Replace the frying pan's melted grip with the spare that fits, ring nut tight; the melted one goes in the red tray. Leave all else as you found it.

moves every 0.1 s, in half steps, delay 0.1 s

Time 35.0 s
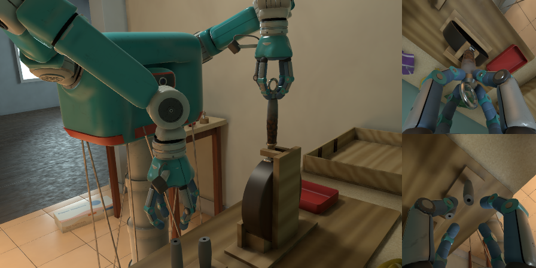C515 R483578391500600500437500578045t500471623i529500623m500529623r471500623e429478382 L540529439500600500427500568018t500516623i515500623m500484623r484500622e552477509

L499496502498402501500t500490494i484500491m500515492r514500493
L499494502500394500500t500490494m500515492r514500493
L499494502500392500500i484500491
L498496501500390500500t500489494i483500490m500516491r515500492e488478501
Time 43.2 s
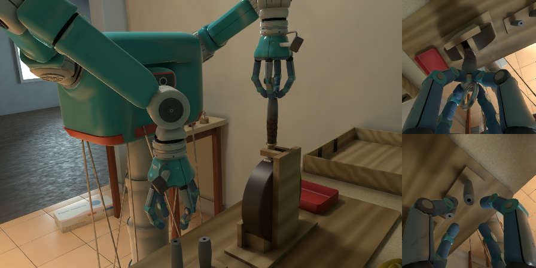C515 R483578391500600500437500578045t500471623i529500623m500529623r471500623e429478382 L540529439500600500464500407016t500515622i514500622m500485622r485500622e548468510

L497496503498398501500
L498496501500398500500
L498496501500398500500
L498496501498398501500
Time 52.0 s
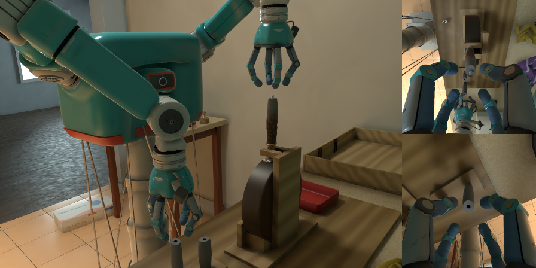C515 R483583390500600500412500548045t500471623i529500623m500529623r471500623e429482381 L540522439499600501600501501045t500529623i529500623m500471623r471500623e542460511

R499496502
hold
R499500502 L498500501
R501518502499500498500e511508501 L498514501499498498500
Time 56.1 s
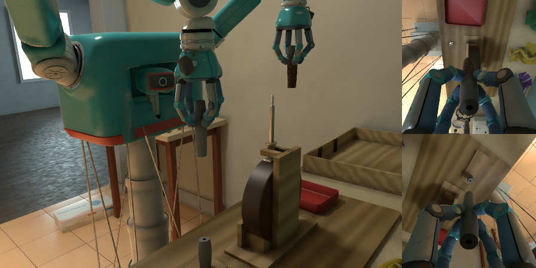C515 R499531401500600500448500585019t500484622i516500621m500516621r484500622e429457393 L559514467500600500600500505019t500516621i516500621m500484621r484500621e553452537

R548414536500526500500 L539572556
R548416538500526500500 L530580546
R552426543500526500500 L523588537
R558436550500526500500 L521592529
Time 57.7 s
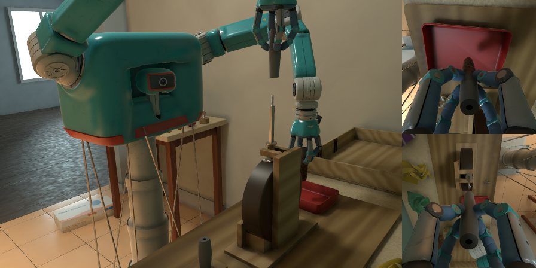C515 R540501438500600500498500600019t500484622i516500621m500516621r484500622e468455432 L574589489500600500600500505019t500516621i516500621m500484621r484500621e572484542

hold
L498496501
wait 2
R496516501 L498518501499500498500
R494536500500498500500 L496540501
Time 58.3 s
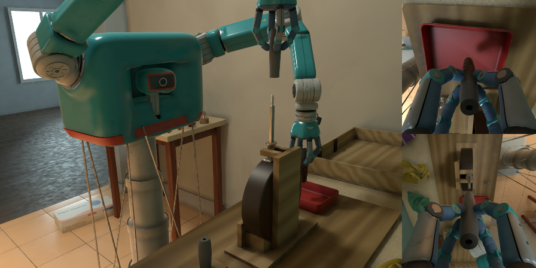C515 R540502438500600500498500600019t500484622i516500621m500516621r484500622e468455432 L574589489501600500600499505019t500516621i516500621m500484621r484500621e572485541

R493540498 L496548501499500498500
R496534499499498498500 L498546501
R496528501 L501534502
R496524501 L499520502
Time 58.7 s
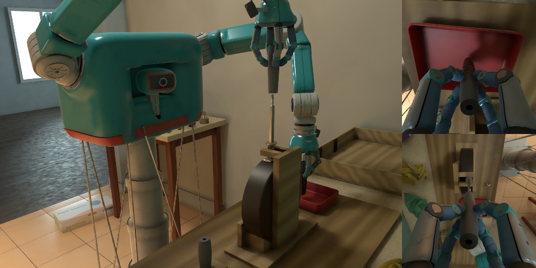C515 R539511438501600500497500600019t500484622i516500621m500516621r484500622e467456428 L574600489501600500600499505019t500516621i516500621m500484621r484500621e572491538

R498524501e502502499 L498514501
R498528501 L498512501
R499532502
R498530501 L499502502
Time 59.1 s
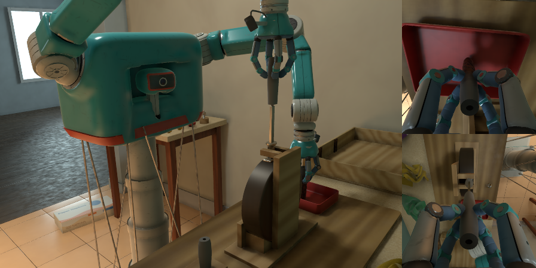C515 R539517438501600500497500600019t500484622i516500621m500516621r484500622e467457427 L574604489502600500600498505019t500516621i516500621m500484621r484500621e572494536

R498518501
hold
hold
hold
R499520502 L498498501t500490495i486500493m500514493r515500493
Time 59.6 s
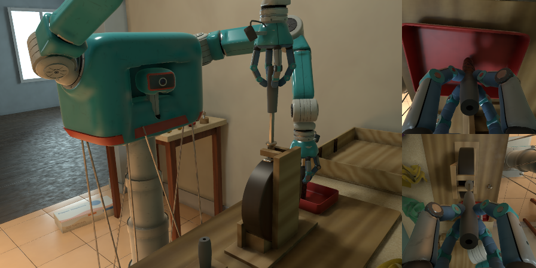C515 R539521438501600500497500600019t500484622i516500621m500516621r484500622e468458426 L574604489502600499600498505019t500516621i516500621m500484621r484500621e572495536

R499544502 L498496501t500499500i499500500m500501500r501500500
R501556502 Lt500501500i501500500m500499500r499500500
R500556500 Lt500503500i502500500m500498500r498500500
R498548501 Lt500503499i503500499m500497499r497500499
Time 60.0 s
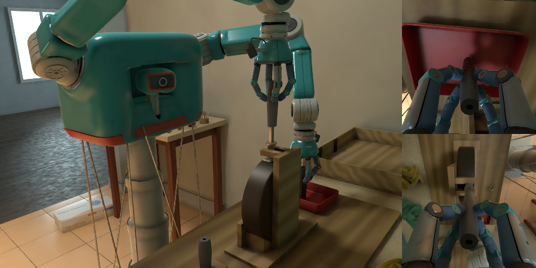C515 R539531438500600500497500600019t500484622i516500621m500516621r484500622e469461425 L574603489502600500600498505023t500518622i518500622m500482622r482500622e572494536

R497540503 L498494501t500508500i508500500m500492500r491500500
R499528502 L498474501501500502500t500509501i509500501m500491501r490500501
R499520502 L500452500
R499510502 L501436502499500502500t500504501i505500501m500495501
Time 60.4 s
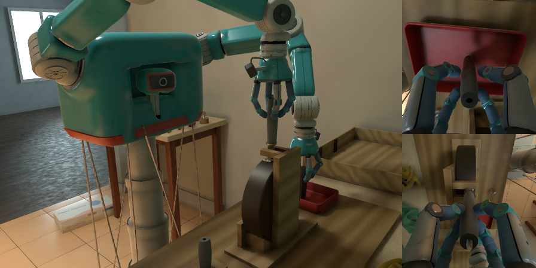C515 R539540438501600500497500600019t500484622i516500621m500516621r484500622e471464424 L574600489501600500600499505038t500526622i526500622m500475622r474500622e572493537

L494432502
L477438494500508500500m500498501
L456454485502516499500
L435480477502526499500
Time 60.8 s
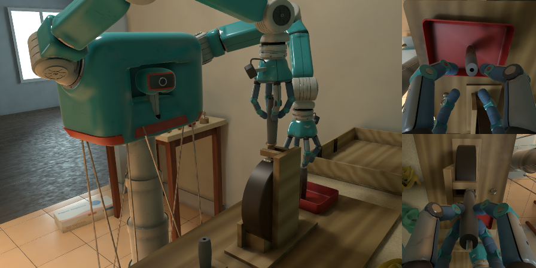C515 R539540438501600500497500600019t500484622i516500621m500516621r484500621e471465424 L571587488500600499600500501044t500529623i529500623m500471623r472500623e572484541

L419502471500532500500
L412514469500532500500e479500441
L412520469500530500500e475506434
L419528471500528500500e476518436
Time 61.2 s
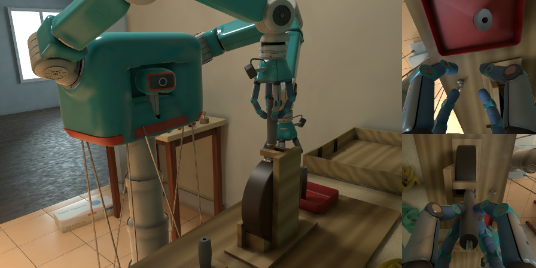C515 R539540438501600500497500600019t500484622i516500621m500516621r484500621e471465424 L553588481501600500598499478045t500529623i529500623m500470623r472500623e568482532

L426538475501524502500e476528438
L436546479501518502500e475536441
L443548481500514500500e478538450
L454542486500510500500e480538460
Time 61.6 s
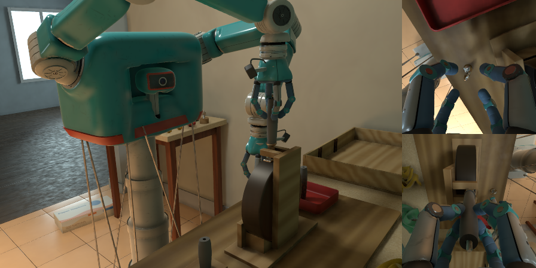C515 R539540438501600500497500600019t500484622i516500621m500516621r484500621e471465424 L537597476500600500592500462045t500529623i529500623m500471623r472500623e563488518

L468530488498506501500
L484516494498504501500
hold
hold
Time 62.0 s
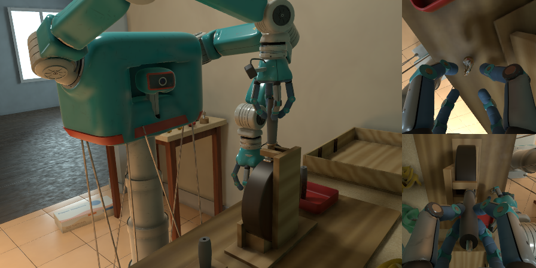C515 R539540438501600500497500600019t500484622i516500621m500516621r484500621e471465424 L532603473500600500591500458045t500529623i529500623m500471623r472500623e559494511

hold
hold
hold
L502498499
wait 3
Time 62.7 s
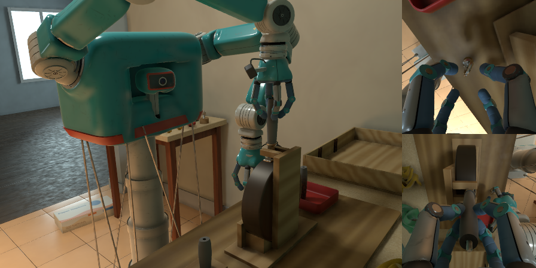C515 R539540438501600500497500600019t500484622i516500621m500516621r484500622e471465424 L532603473500600500591500458045t500529623i529500623m500471623r472500623e559494512

R498502501t500508496i488501495m500487494r513501494
R498498501t500501500i499500500m500499500r501500500
Rt500499500i501500500m500501500r499500500
R500494500t500497500i502500500m500502500r498500500
R498476501t500496500i503500500m500503500r497500500
R498454501501500502500t500491500i508500500m500508500r491500500
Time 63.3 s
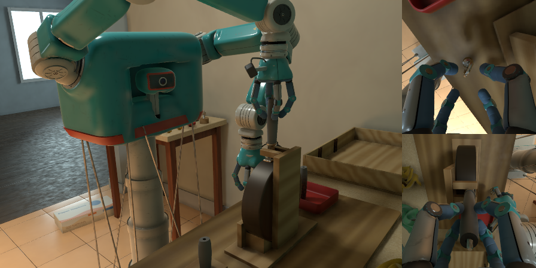C515 R539539437500600500497500600025t500481622i519500622m500519622r481500622e471464424 L532603473499600500591500458045t500529623i529500623m500471623r472500623e559494512

R500434500t500492501i509500501m500509501r491500501
R499428502t500493501i508500501 L499500502
R499424502 L499514502
R493426498m500502500r498500500 L499528504501500498500
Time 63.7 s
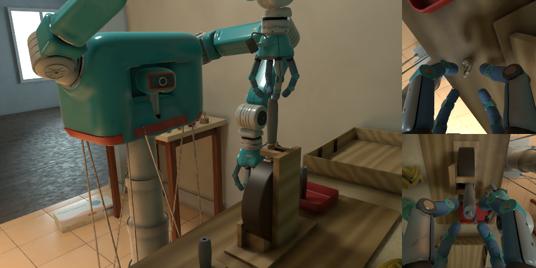C515 R539525437500600500497500600042t500472623i527500623m500527623r473500623e469460425 L532603473500600499591500458045t500529623i529500623m500471623r472500623e559494512

R469438486m500502500 L499536502
R440454473i501500500r499500500 L498538501
R421472464 L498536501
R411488459 L498534501
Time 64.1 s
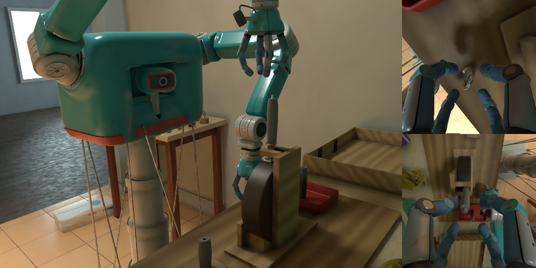C515 R530513433500600500497500600045t500471623i529500623m500529623r471500623e462453423 L532612474500600500591500458045t500529623i529500623m500471623r472500623e559500510

R409494457e417464457 L500528500
R411494457 L498520501
R409492457
R409494457 L499500502
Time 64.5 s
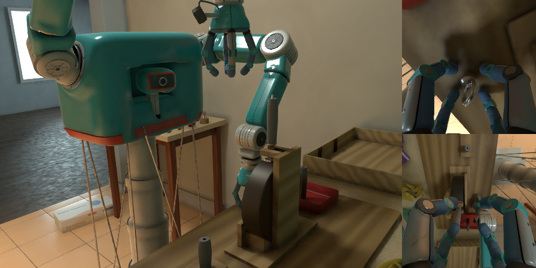C515 R511513423500600500497500600045t500471623i529500623m500529623r471500623e443445413 L532618474500600500591500458045t500529623i529500623m500471623r472500623e558506509

R409494457
R411494457
R413492458
R419492463
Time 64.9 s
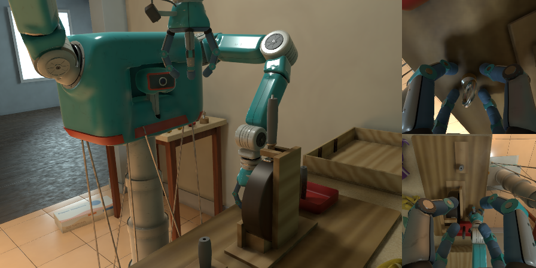C515 R491512414500600500497500600045t500471623i529500623m500529623r471500623e424444404 L532618474501600500591500458045t500529623i529500623m500471623r472500623e558507509

R435494471
R455496480
R476496490
hold
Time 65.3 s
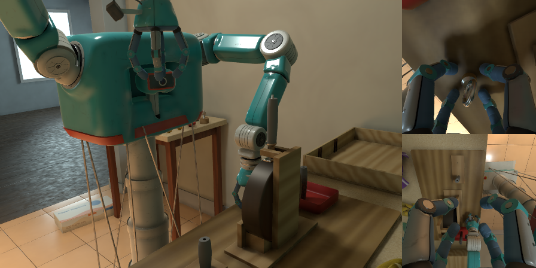C515 R479511408500600500497500600045t500471623i529500623m500529623r471500623e409446399 L532618474501600500591500458045t500529623i529500623m500471623r472500623e558506509

R498498501
hold
Lt500496500i497500500m500504500r503500500
Lt500489500i489500500m500512500r511500500
L498496499499500502500t500489500m500512500r511500500
Lt500490500i489500500m500511500r511500500
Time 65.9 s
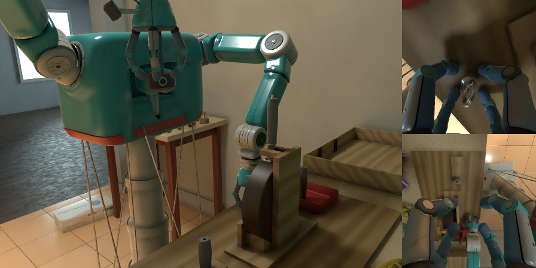C515 R478511407500600500497500600045t500471623i529500623m500529623r471500623e408446399 L532618474501600500591500458037t500525623i526500623m500474623r474500623e558506509

Lt500494498i491500497m500510496r509500497
Lt500498500i498500500m500504499r503500500
Lt500496498i494500498m500507497r506500498
L501500502t500488494i485500492m500516492r515500492
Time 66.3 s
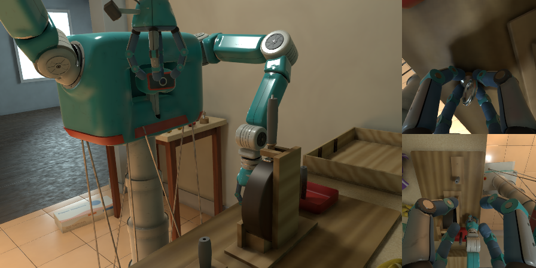C515 R478511407500600500497500600045t500471623i529500623m500529623r471500623e408446399 L532618474499600500591500458019t500516623i517500622m500484623r484500622e558507509

L501502502t500481489i474500484m500526484r525500484
L498502501t500481489i474500483m500527482r525500483
L498500501t500483490i476500485m500525484r524500484
Li478500487m500524485r523500486
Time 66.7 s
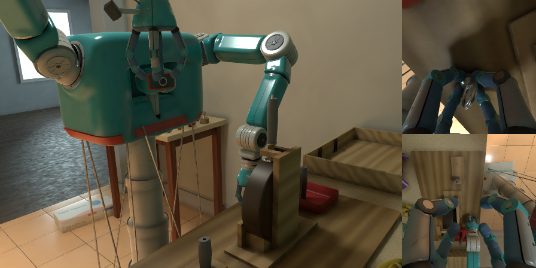C515 R478511407500600500497500600045t500471623i529500623m500529623r471500623e408446399 L532619474499600500591500458015t500514622i514500621m500486622r486500622e558507509

L501492502t500485491i479500487m500523486r522500486
L499472502
Re498500501 L498448501r521500487e501456502
L498432501500498500500
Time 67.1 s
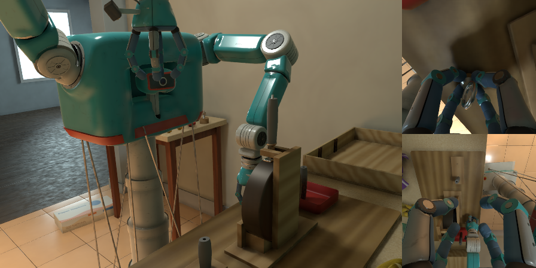C515 R478511407500600500497500600045t500471623i529500623m500529623r471500623e408446399 L532616474499600500591500458015t500514622i514500621m500486622r486500622e559505510

L499420502500492500500
L499406502500484500500i480500488m500522487
L501396502500478500500
L498392501502474499500
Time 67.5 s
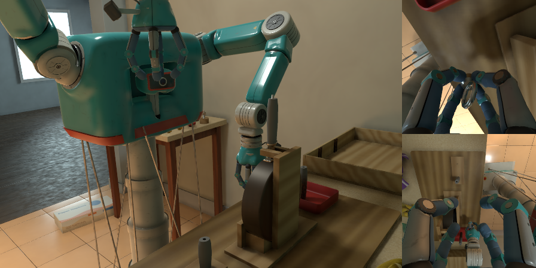C515 R478511407500600500497500600045t500471623i529500623m500529623r471500623e408446399 L532599474500600499593500464015t500514622i514500621m500486622r486500622e560491513

L498392501502472499500e494422531
L499392502500472500500e491422536
L499392502501472502500
L499390502501472502500
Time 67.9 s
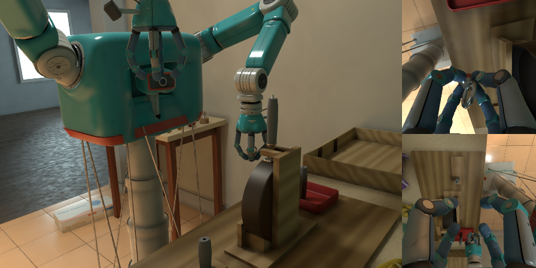C515 R478511407500600500497500600045t500471623i529500623m500529623r471500623e408446399 L532576474500600499599500484015t500514622i514500621m500486622r486500622e559474521

L498390501500474500500
L498392501500474500500
L498392501500472500500
L501392496500470500500
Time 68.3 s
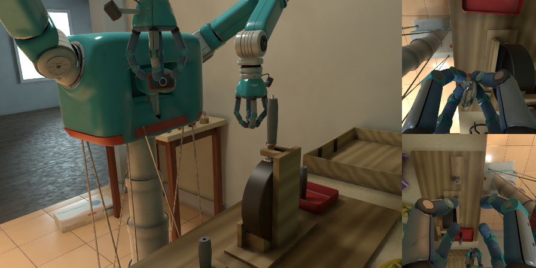C515 R478511407500600500497500600045t500471623i529500623m500529623r471500623e408446399 L532552474500600499600500504015t500514622i514500621m500486622r486500622e557460531

L502396487500468500500
L504408472500466500500
L507424459501464502500
L509442445502464501500
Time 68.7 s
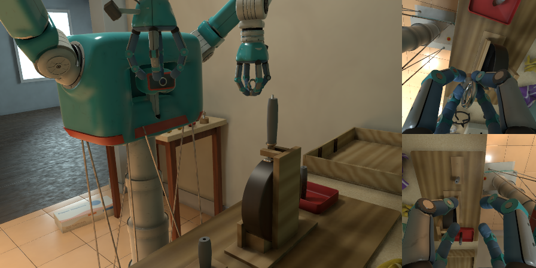C515 R478511407500600500497500600045t500471623i529500623m500529623r471500623e408446399 L533530471500600499596500529015t500514622i514500621m500486622r486500622e552451536

L512454438502464499500
L512462434499464498500
L512468432498464499500
L513478430498466501500
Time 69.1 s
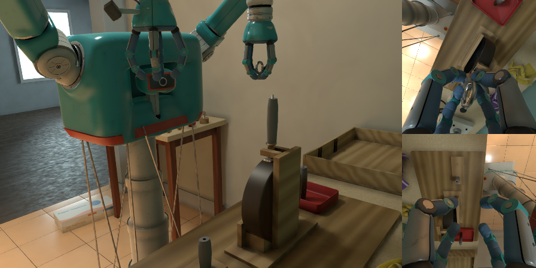C515 R478511407500600500497500600045t500471623i529500623m500529623r471500623e408446399 L536519457500600500584500554015t500514622i514500621m500486622r486500622e546450527

L515490427500470500500
L513500438500476500500
L508502454500484500500
L504500476498492499500
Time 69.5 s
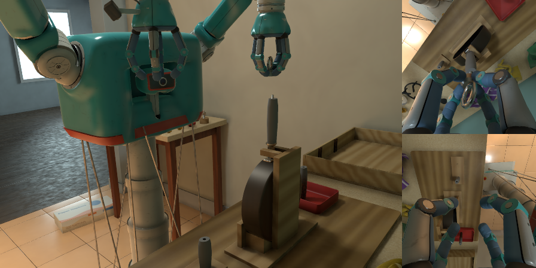C515 R478511407500600500497500600045t500471623i529500623m500529623r471500623e408446399 L539517442499600500570500572015t500514622i514500621m500486622r486500622e540455514

hold
hold
L499498502500500500500
L498500501500498500500
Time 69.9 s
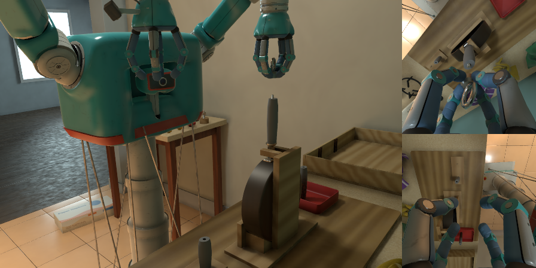C515 R478511407500600500497500600045t500471623i529500623m500529623r471500623e408446399 L540517439500600499567501574015t500514622i514500621m500486622r486500622e539457511

L498506501500486500500
L499516502502474499500
L499522502502466499500
L499522502500464500500
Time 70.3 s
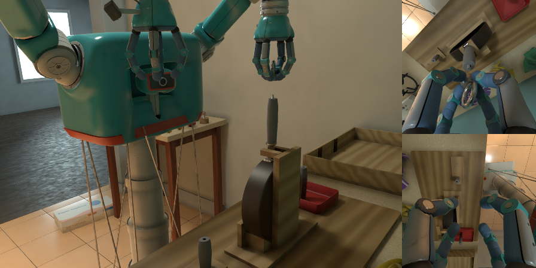C515 R478511407500600500497500600045t500471623i529500623m500529623r471500623e408446399 L540519439500600500559500581015t500514622i514500621m500486622r486500622e539457511

L501522502498470501500
L499522502500478500500
L499520502500488500500
L498516501
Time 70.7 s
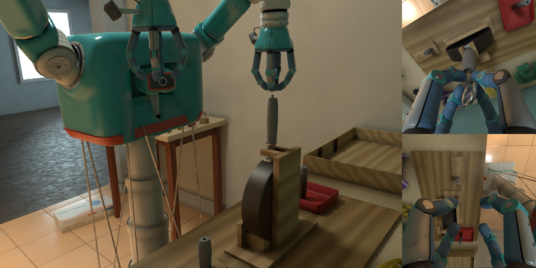C515 R478511407500600500497500600045t500471623i529500623m500529623r471500623e408446399 L540525439500600500539500592015t500514622i514500621m500486622r486500622e539458510

L498512501
L499510502
hold
L501504502
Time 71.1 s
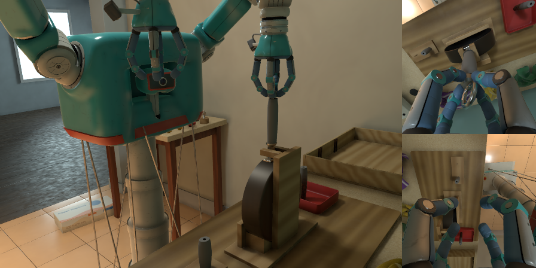C515 R478511407500600500497500600045t500471623i529500623m500529623r471500623e408446399 L540528439500600500538500593015t500514622i514500621m500486622r486500621e539459510

hold
Li479501488r521501487
L501504502502506499500
L500504500502542499500i479501488r522501487
L500504500500582500500
